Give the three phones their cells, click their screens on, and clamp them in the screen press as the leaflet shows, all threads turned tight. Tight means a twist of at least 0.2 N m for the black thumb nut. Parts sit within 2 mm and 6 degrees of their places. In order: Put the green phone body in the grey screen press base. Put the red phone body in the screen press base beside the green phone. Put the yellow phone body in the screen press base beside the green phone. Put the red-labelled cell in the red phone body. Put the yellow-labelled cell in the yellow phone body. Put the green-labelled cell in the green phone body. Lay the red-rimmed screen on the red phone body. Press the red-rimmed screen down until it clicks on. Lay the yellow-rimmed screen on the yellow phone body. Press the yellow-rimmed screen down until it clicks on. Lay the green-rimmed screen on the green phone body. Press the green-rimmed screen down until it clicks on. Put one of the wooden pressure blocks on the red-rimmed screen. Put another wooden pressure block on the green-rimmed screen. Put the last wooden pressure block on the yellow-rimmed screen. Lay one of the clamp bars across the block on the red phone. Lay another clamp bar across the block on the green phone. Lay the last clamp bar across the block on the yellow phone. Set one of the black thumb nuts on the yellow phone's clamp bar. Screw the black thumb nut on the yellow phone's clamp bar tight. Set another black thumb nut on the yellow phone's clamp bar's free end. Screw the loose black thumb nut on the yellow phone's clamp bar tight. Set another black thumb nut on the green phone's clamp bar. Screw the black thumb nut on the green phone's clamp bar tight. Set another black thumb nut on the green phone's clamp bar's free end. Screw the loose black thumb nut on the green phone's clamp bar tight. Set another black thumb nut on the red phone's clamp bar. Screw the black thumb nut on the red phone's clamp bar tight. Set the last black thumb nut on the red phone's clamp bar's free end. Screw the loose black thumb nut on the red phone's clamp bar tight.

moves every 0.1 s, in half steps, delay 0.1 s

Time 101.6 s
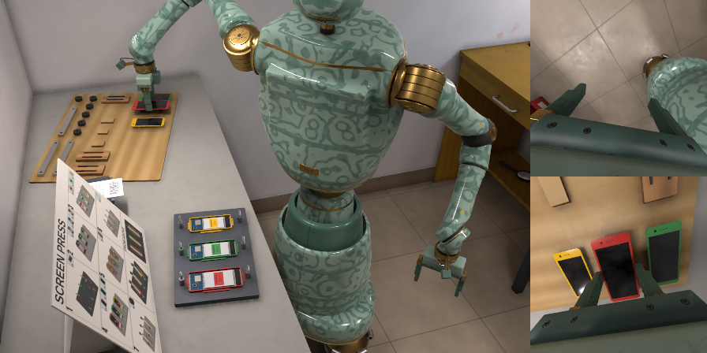C538 R405726646500600500498500600057e460625658 L631807512499600499413500549110e651699558

R508432443
R512436411500498500500
R515450390
R517466377e469468469
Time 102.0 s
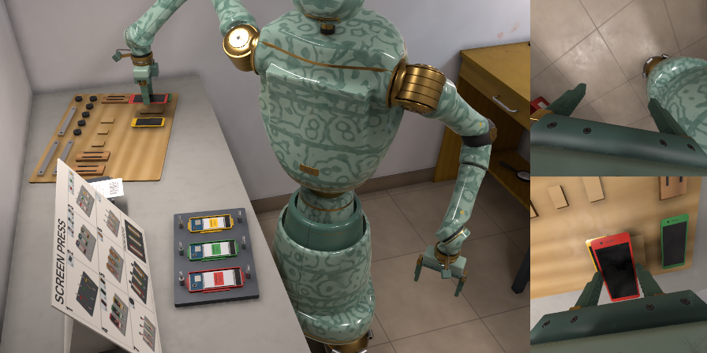C538 R407714632499600501497499600057e462618656 L631807512499600499413500549110e651699558

R519478374498498499500e458482468
R518488371498496499500e447490464
R519494369e437498457
R519498369498498499500e430508453
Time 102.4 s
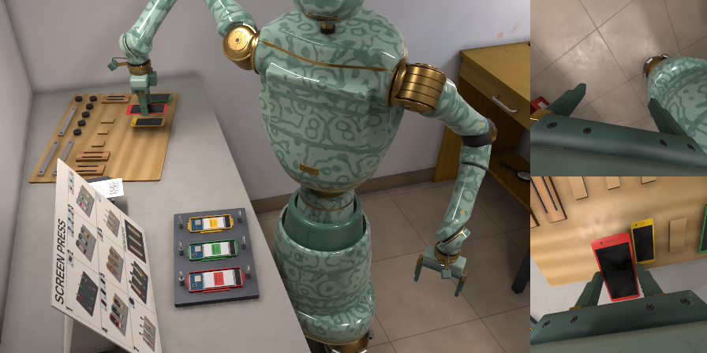C538 R411710602499600501496499600057e450612646 L631807512499600499413500549110e651699558

R521500370498498499500e427522451
R522500371e423534449
R525500370498498499500e421548445
R527500371498496499500e419566440
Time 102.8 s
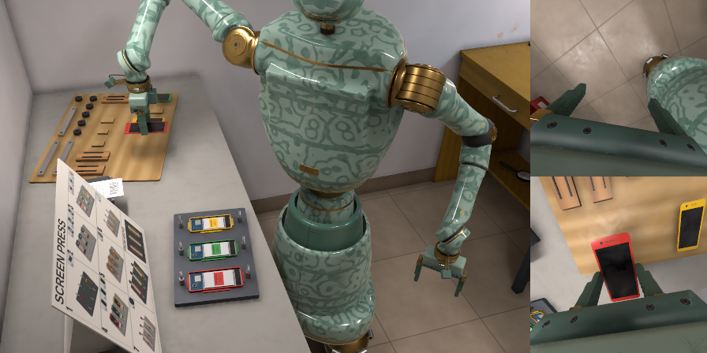C538 R415709578500600501495499600057e438616638 L631807512499600499413500549110e651699558

R530502378e422590439
R526502407497498501500e442592457
R518500437e462586470
R515498451499498502500e470600477
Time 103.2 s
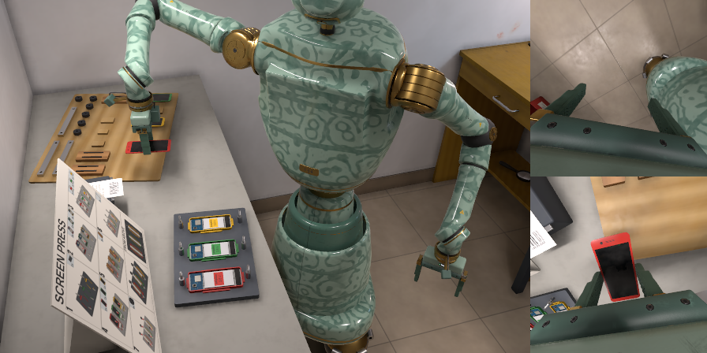C538 R421710555500600500493500600057e421637625 L631807512499600499413500549110e651699558

R514500458500500500500e478650477
R511502458e490668465
R513500448497498501500
R525498425
